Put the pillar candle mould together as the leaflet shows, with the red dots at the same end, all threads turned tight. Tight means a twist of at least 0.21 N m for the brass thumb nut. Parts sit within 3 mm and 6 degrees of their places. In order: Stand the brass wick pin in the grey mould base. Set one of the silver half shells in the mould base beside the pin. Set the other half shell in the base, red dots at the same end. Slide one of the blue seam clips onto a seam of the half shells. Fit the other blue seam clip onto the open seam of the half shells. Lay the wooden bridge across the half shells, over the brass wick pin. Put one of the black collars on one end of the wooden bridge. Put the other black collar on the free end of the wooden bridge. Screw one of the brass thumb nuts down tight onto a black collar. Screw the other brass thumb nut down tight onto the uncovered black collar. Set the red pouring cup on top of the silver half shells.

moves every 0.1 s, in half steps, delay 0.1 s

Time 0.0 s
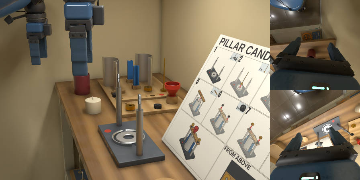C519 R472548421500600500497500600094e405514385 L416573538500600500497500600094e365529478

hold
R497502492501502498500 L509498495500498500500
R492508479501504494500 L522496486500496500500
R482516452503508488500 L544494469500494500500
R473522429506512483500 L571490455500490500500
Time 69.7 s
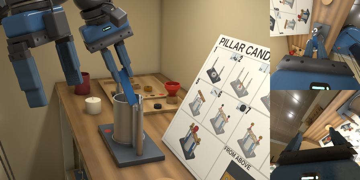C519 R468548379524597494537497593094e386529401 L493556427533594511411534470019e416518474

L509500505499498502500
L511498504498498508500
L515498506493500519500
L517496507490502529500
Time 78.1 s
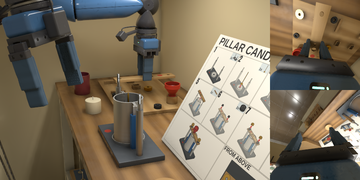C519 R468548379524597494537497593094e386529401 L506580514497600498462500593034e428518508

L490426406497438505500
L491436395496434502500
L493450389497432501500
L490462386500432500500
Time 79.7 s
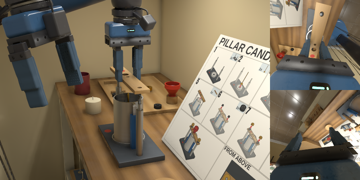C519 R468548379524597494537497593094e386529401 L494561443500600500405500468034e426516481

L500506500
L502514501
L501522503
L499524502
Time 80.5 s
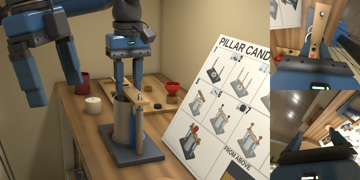C519 R468548379524597494537497593094e386529401 L495569443500600500405500468034e425516482

hold
L497514501
hold
hold
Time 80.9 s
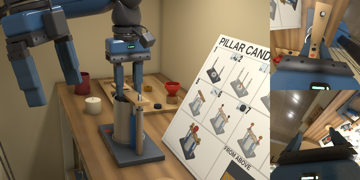C519 R468548379524597494537497593094e386528401 L495570443501600499405501468034e425516482

L497504501
L497494501
L500482500
L500472500
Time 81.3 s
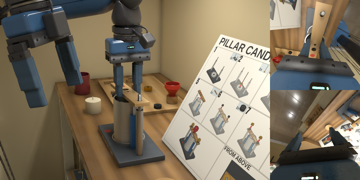C519 R468548379524597494537497593094e386529401 L494570443500600500405500468034e425517482

L500468500
L497470501
L500474500
L500480500
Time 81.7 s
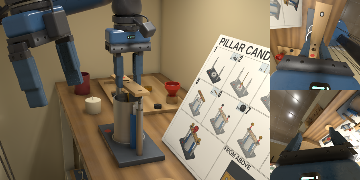C519 R468548379524597494537497593094e386529401 L494564443500600500405500468034e425516481

L500486500
hold
hold
hold
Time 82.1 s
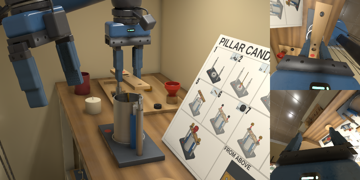C519 R468548379524597494537497593094e386529401 L494561443500600500405500468034e426516481

L500502500502500501500
L500506500505500503500
L501510498508502502500
L501514498506502501500
L500520500
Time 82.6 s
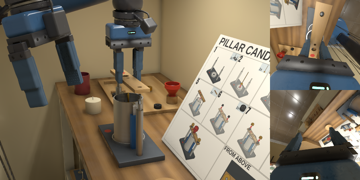C519 R468548379524597494537497593094e386529401 L494562443498600503405500468034e427515480

L499524502
L499526502
L499528502
L500526500
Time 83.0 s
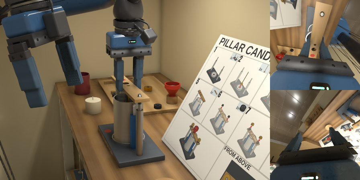C519 R468548379524597494537497593094e386529401 L495567443498600505405500469034e427515480

L500522500
L500512500
hold
hold
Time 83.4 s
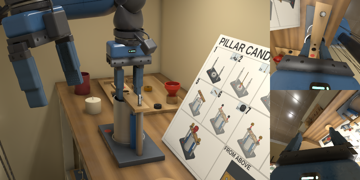C519 R468548379524597494537497593094e386529401 L494572443498600505405500469034e426515480

L500500500498500499510
hold
hold
hold
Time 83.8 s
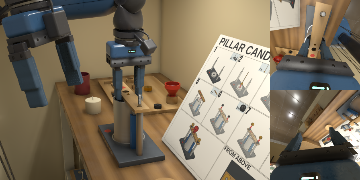C519 R468548379524597494537497593094e386529401 L494572443498600505405500469044e426515480

L500498500
L500486500
L501470503
L506464513499504502500
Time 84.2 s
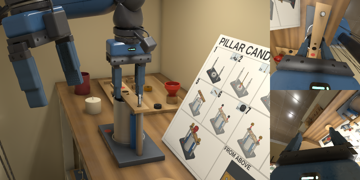C519 R468548379524597494537497593094e386529401 L494570443498600505405500469044e426515480

L512468528499510502495
L525480552497520501500
L539494576496530502500
L545512593496536502500
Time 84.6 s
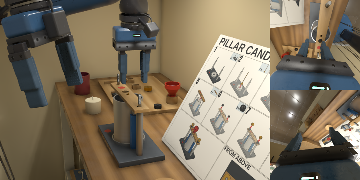C519 R468548379524597494537497593094e386529401 L499564451498600503402499480039e428515483

L546530601497538501500
L539546599498540499500
L535556595497540498500
L530562592498538496500
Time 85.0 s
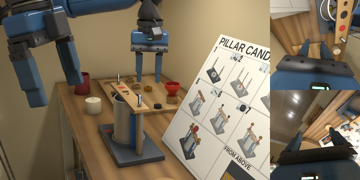C519 R468548379524597494537497593094e386529401 L508572473498600501400498509039e432515491

L528564591499538497500
L527564581499536497500
L524558567499530497500
L515546546499520497500
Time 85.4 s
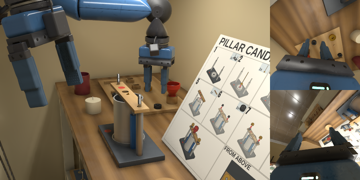C519 R468548379524597494537497593094e386529401 L514586491499600500406499535039e436513499

L508532526501510498500
L501516510500504500500
hold
hold
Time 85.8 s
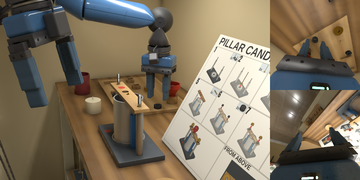C519 R468548379524597494537497593094e386529401 L516592496500600499409500542039e440510501

hold
L498516499
L498530499
L498534499
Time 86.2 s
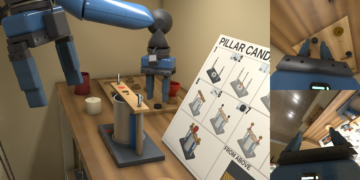C519 R468548379524597494537497593094e386529401 L516595496500600499409500542039e440510501

L501530498501500498462
L501518498
hold
L500500500
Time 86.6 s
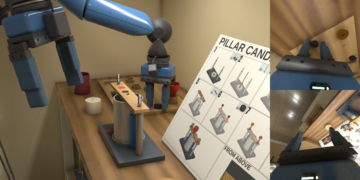C519 R468548379524597494537497593094e386529401 L516600496500600500409500542039e443507501

hold
hold
hold
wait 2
L500484500
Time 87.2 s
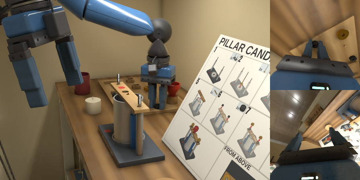C519 R468548379524597494537497593094e386529401 L516600496500600500409500542022e443507501

L498466499
L495456488500502500500
L492450470500506500500
L489444440501514503500
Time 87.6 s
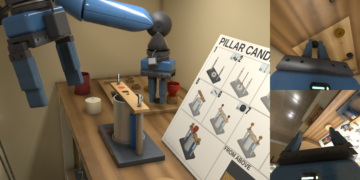C519 R468548379524597494537497593094e386529401 L516594495501600500410501543022e439511501

L485442415501518503500
L481442401500520500500
L480444396500522500500
L479444393499522502500
